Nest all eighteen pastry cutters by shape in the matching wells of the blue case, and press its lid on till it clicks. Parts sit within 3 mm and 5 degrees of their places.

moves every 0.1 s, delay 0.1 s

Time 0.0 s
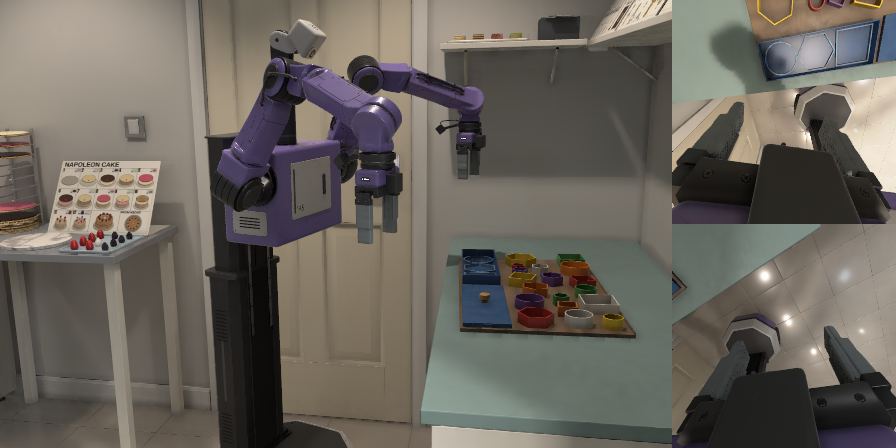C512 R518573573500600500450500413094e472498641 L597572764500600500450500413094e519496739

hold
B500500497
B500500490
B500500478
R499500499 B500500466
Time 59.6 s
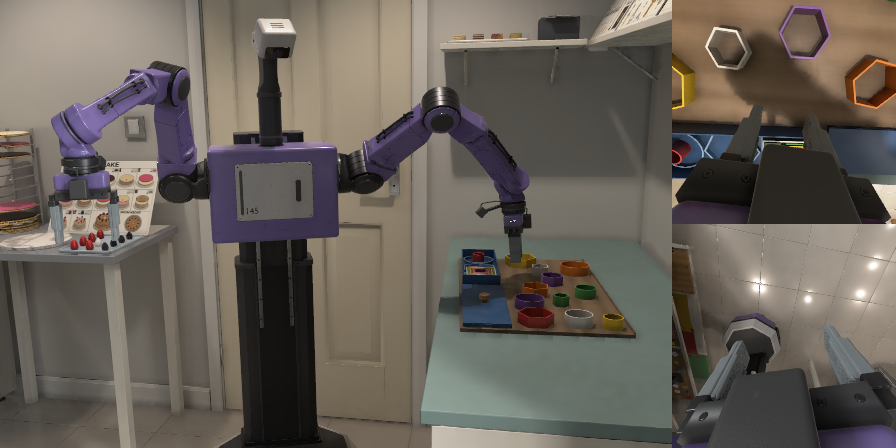C512 R376573579500600500401500485094e401498656 L622623711509600497470499405052e562518676

L518500438498504498500
L518499437499504498500
L518499438499504497500e492512483
L518499438498504497500e493515483
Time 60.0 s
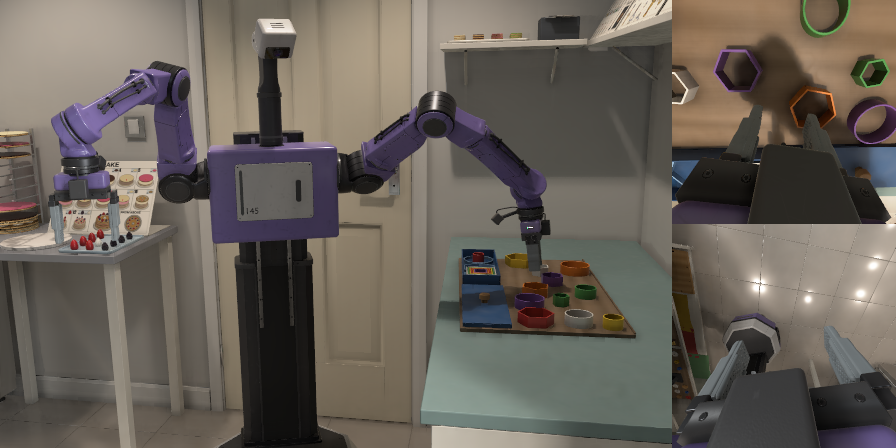C512 R376573579500600500401500485094e401498656 L629623689511599495465499406052e559521669

L518500438498504497500
L518500438498504497500
L518500437499504497500
L518499438499504497500e502522488
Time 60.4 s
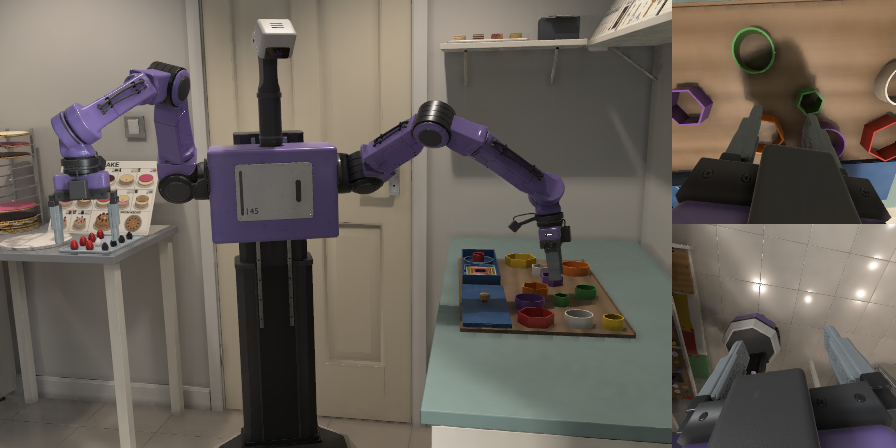C512 R376573579500600500401500485094e401499656 L637623667514599493461499408052e557526664

L518499438499504497500e504525489
L518500438498504497500e507528491
L518500438498504497500e510530495
L519500440498504497500e514534498
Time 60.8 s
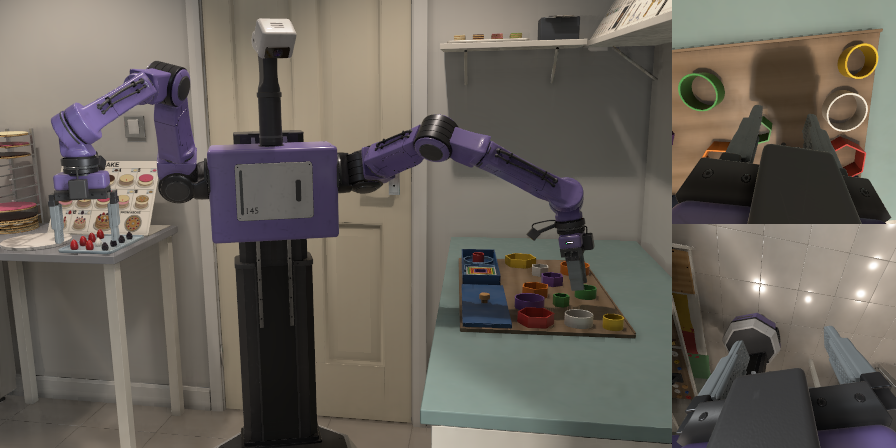C512 R376573579500600500401500485094e401498656 L643623646517598491457500410052e558535660

L518500442498504497500
L516501449498503497500
L513504460499503497500
L509504475499502498500
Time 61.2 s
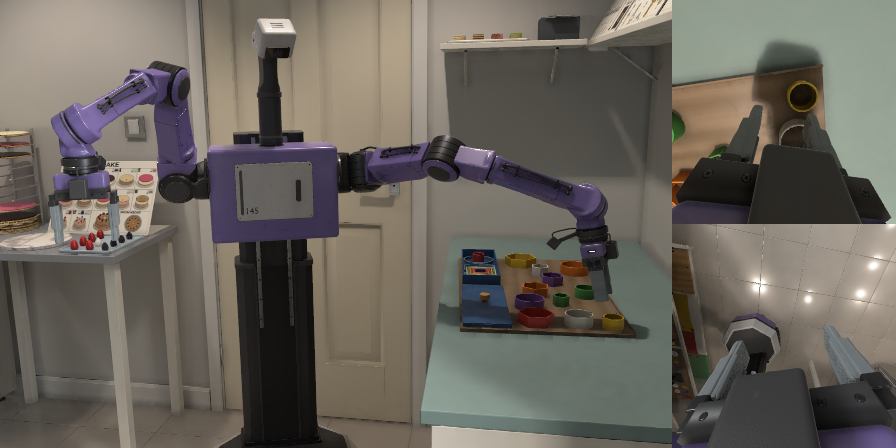C512 R376573579500600500401500485094e401498656 L650624625519597489453500412052e564547660

L505503488
hold
hold
hold
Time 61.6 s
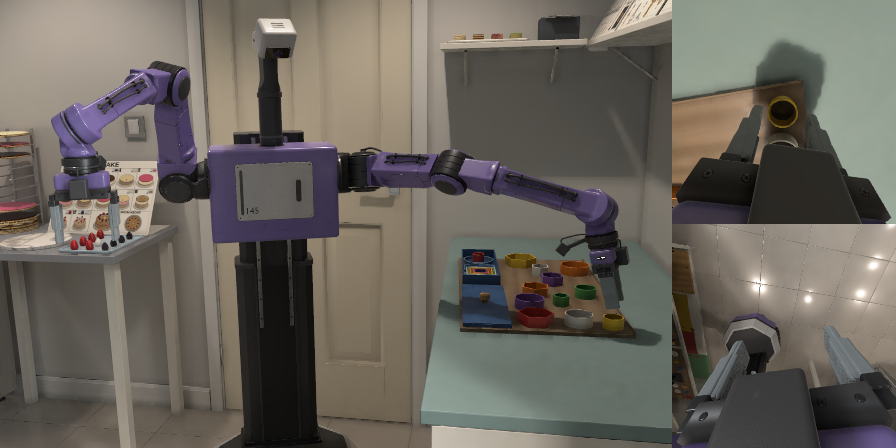C512 R376573579500600500401500485094e401498656 L652625619521597488451500413052e568554663

hold
L500510500
L500519500
L500525500
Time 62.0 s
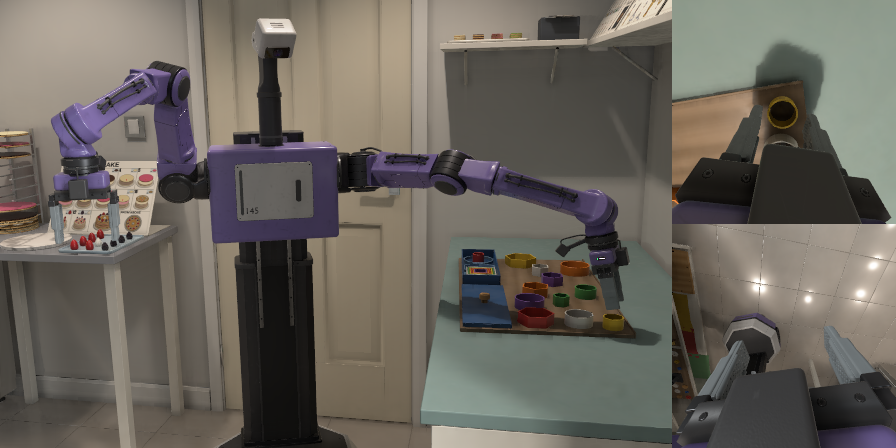C512 R376573579500600500401500485094e401498656 L652626619521597488451500413052e568555663

L501522499
L500516500
L500510500
L500505500
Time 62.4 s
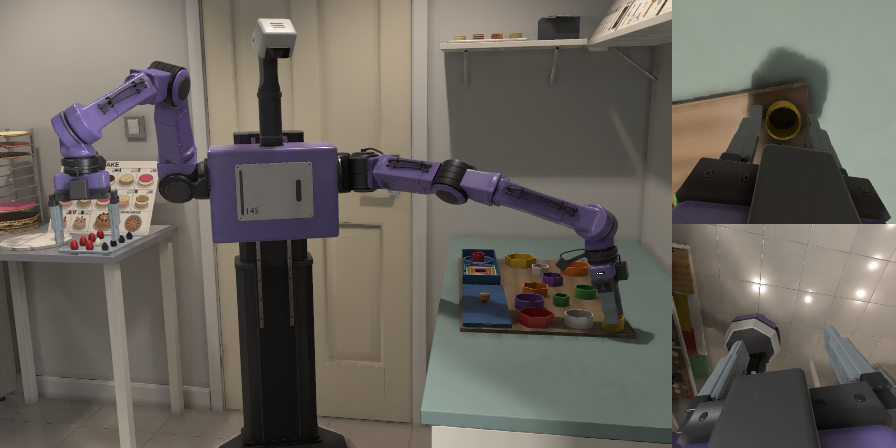C512 R376573579500600500401500485094e401498656 L653634618521597488451500413052e569560664

L500502500500500500484
L500501500
L499501500
hold
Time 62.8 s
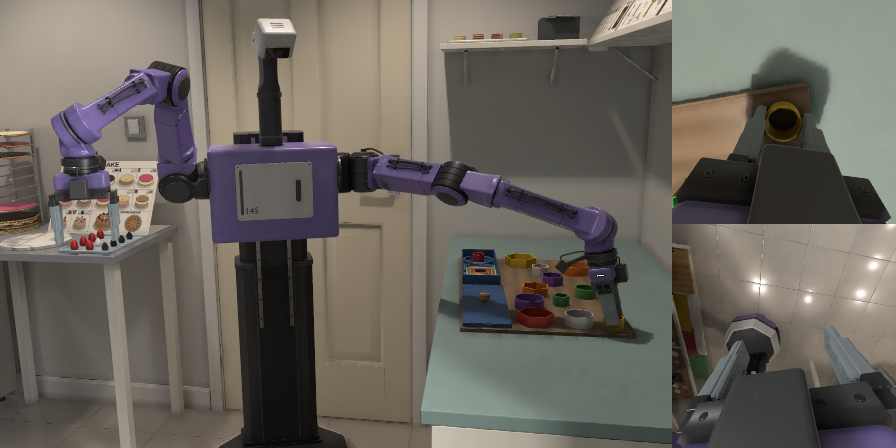C512 R376573579500600500401500485094e401498656 L653635618521597488451500413043e570562664

L499501500500500500492
L500501500
hold
hold
L500487500500500500490
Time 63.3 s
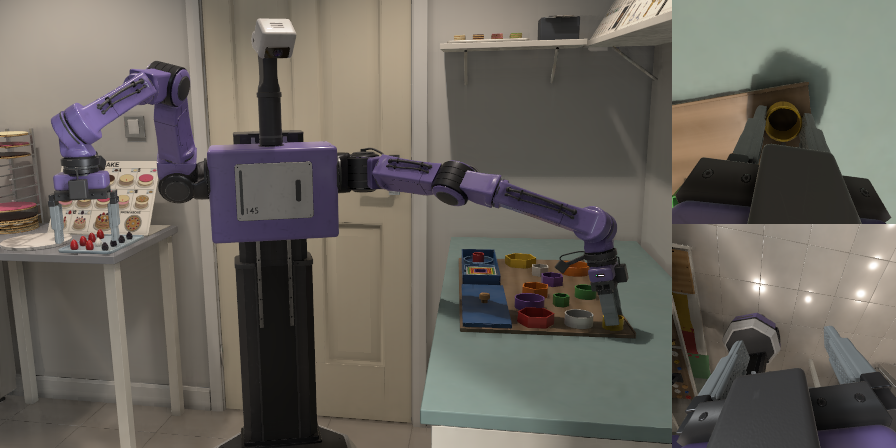C512 R376573579500600500401500485094e401498656 L652635618521597488451500413043e570561664

L500473501
L499461504
L496461511
L492471525e478458489
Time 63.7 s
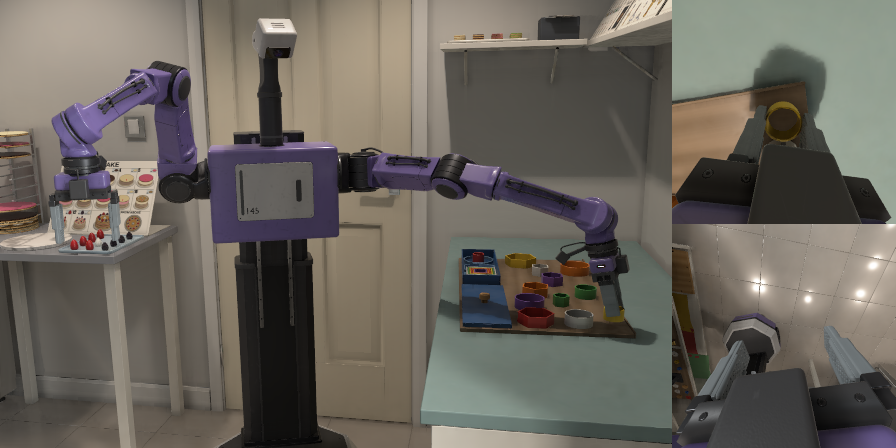C512 R376573579500600500401500485094e401498656 L653628619521597488451500413043e568555663

L488483540e475457489
L485493554e474457493
L483497560e479460499
L482499564e484463504
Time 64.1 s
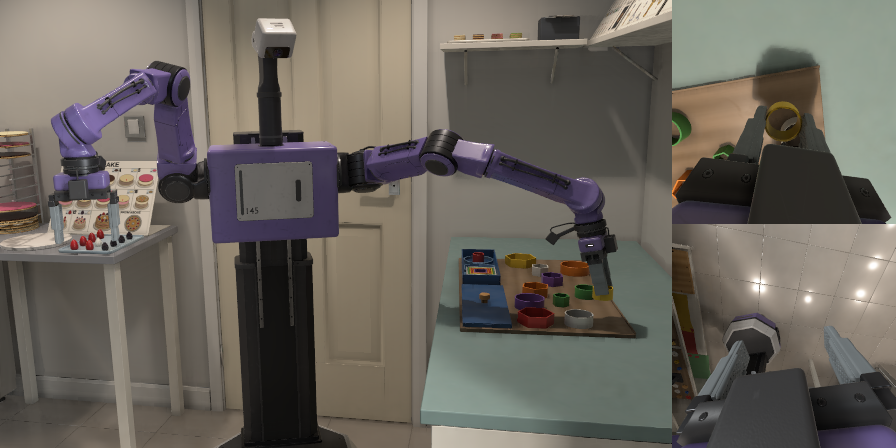C512 R376573579500600500401500485094e401498656 L649620630521597488451500413043e560540659

L481500564e488467508
L481501564e492470511
L482501563e495473514
L482501563e498475516
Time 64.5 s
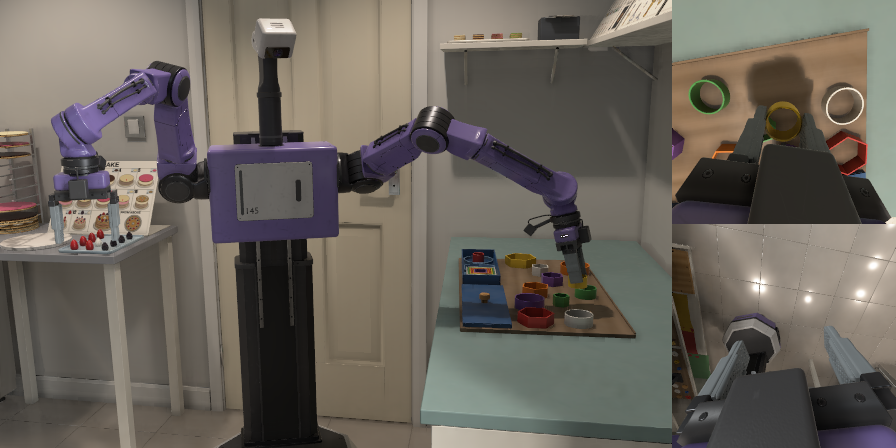C512 R376573579500600500401500485094e401499656 L642620652521597488451500413043e555528662

L482500563e500477517
L482500564e502478519
L482500563e505480521
L482501563e507482522
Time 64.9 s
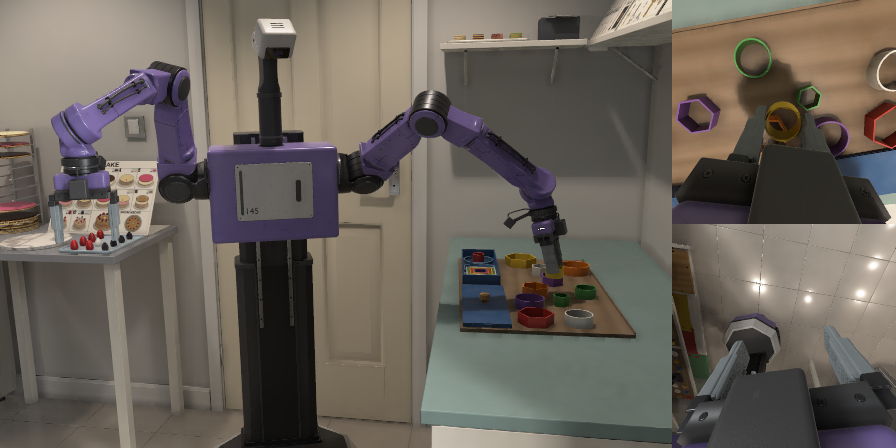C512 R376573579500600500401500485094e401498656 L635620674521597488451500413043e555519668

L482501563e508484523
L482501563e509487524
L482500563e509488525
L482500563e511491526
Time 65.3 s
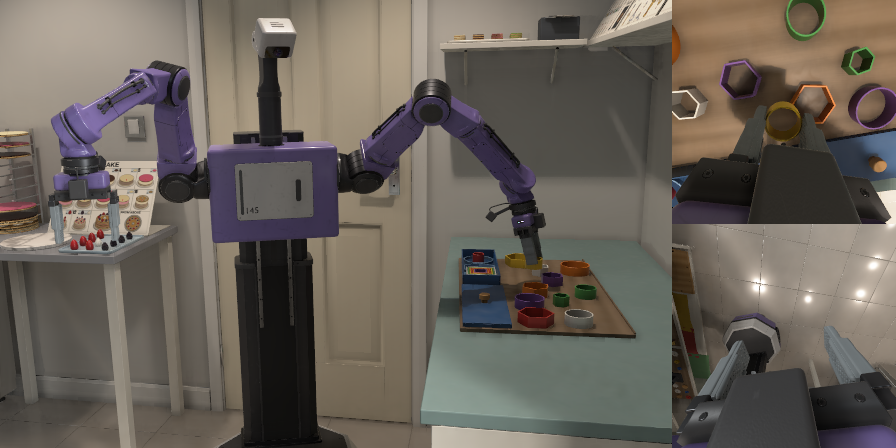C512 R376573579500600500401500485094e401498656 L628620696521597488451500413043e557512676

L482500563e512492526
L482500562e513495527
L482500562e514497527
L482500562e514499528
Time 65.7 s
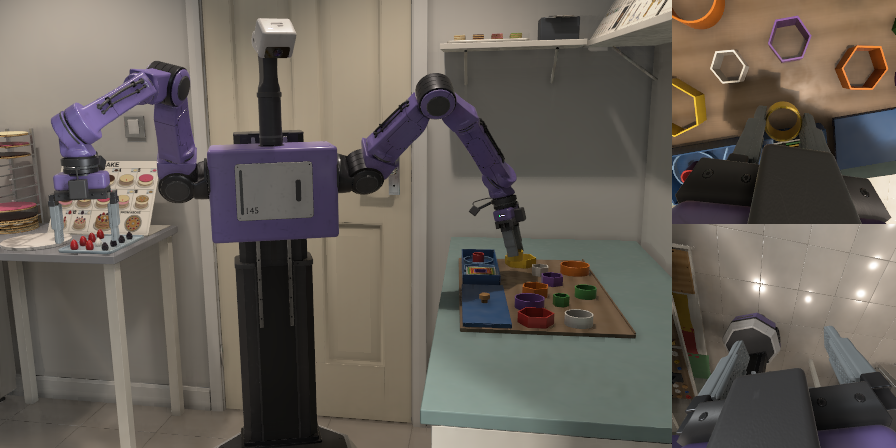C512 R376573579500600500401500485094e401498656 L620620718521597488451500413043e561509686

L481500563e516501529
L481501563e517505528
L482501563e521513522
L483504560e523519520
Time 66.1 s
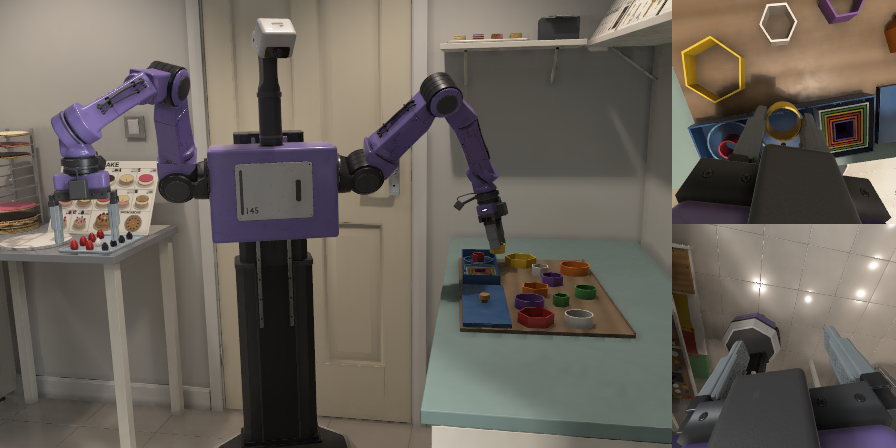C512 R376573579500600500401500485094e401498656 L613620740521597488451500413043e566509696

L484506556e526525516
L488511544e523524516
L491513532e519523511
L495510516e511515507
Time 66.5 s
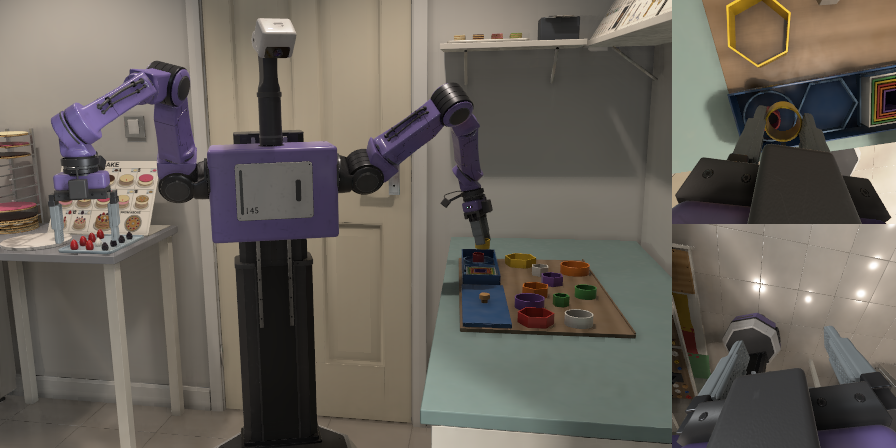C512 R376573579500600500401500485094e401498656 L607622759521597488451500413043e574517703

Le505508502
hold
L500500500
hold
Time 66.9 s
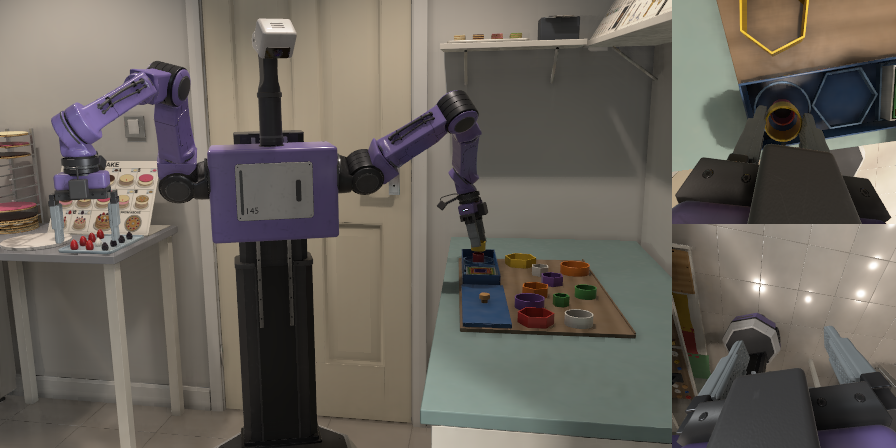C512 R376573579500600500401500485094e401498656 L606624763521597488451500413043e577521705

L501501500
L501504500
L501508499
L500513499
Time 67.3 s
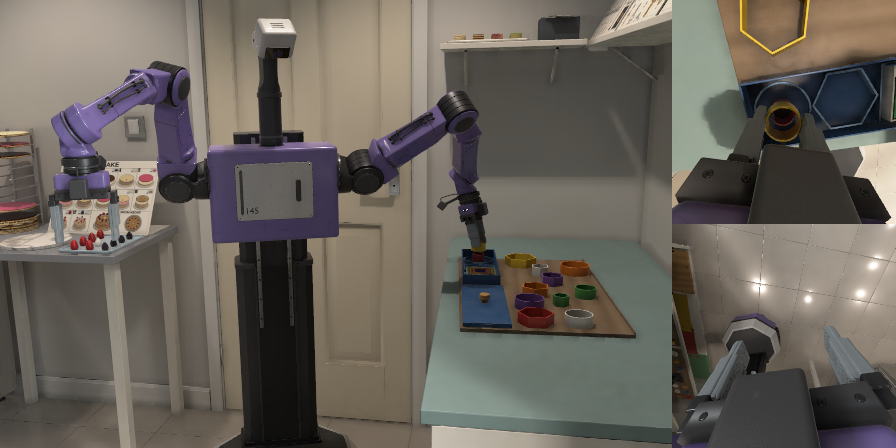C512 R376573579500600500401500485094e401498656 L606625763521597488451500413043e577521705

L500516499
L500517500
L500516500
L500513500
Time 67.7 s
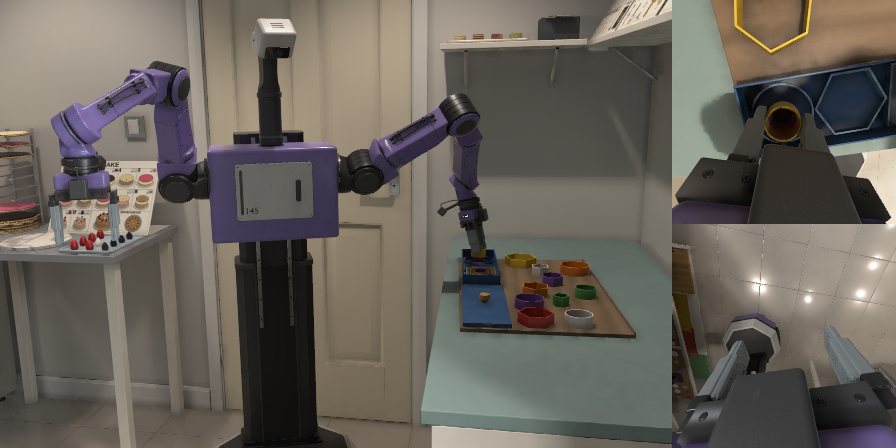C512 R376573579500600500401500485094e401498656 L606630763521597488451500413043e579523707

L499510500
L500505500
hold
hold
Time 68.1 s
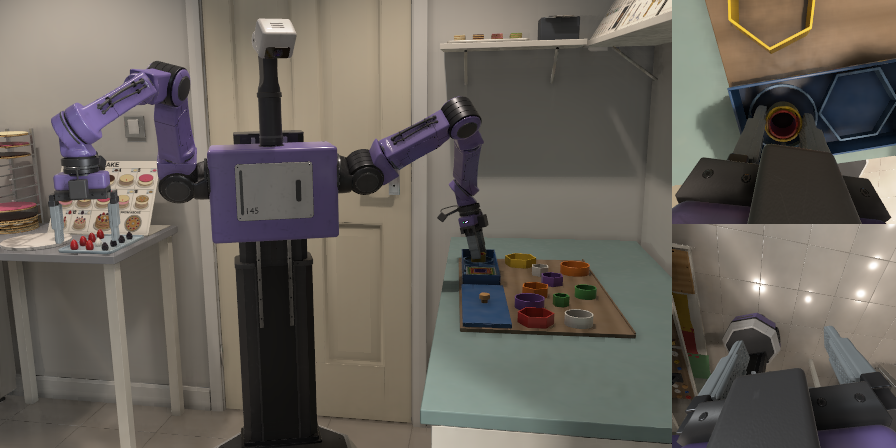C512 R376573579500600500401500485094e401498656 L606634763521597488451500413043e580525708

L500500500500500500510
L500500500500500500505
L500498500
L499485500
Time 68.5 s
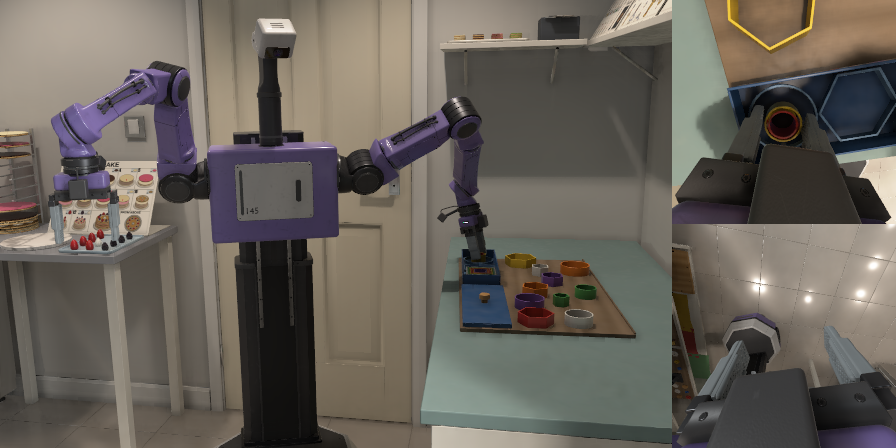C512 R376573579500600500401500485094e401498656 L606634763521597488451500413048e580525708

L500473500
L502473496500499501500
L505482490501497502500
L512491478501496503500
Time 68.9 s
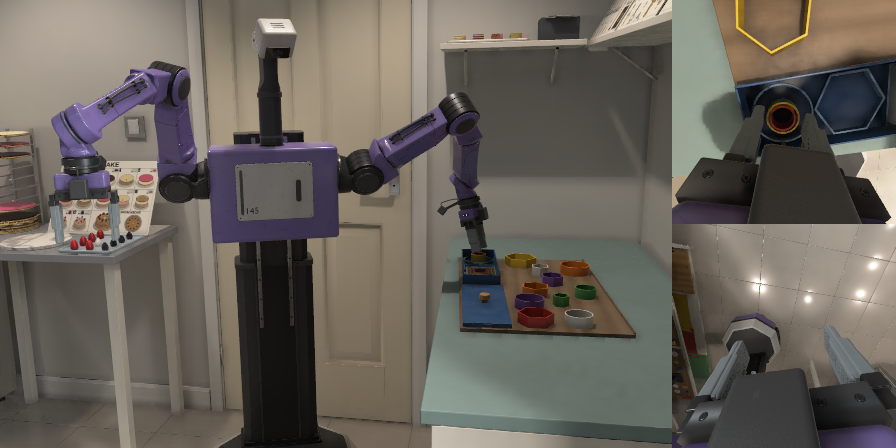C512 R376573579500600500401500485094e401498656 L606627763521597488451500413048e578521706

L519494465501495504513
L525497454501495504500e488495469
L527498448501495504500e488499467
L528500446501495503500
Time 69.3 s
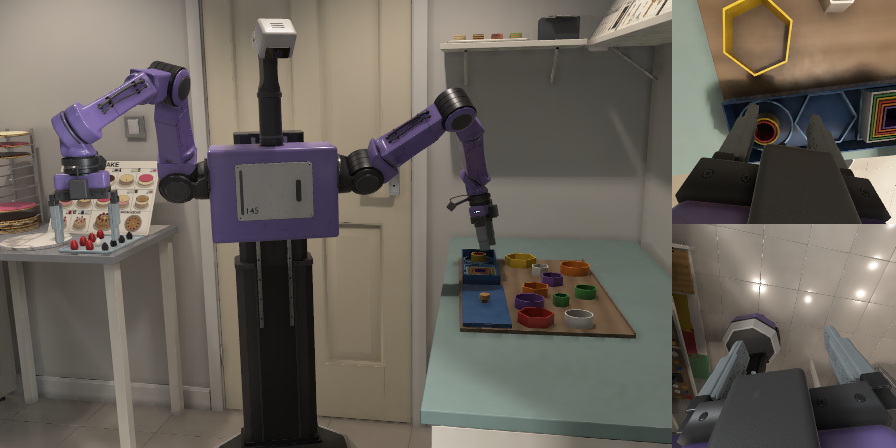C512 R376573579500600500401500485094e401498656 L612624753517598491456499410061e574519698

L529500445501494503500
L529500445501494503500
L529500445501494504500
L529500445501494504500e494511475
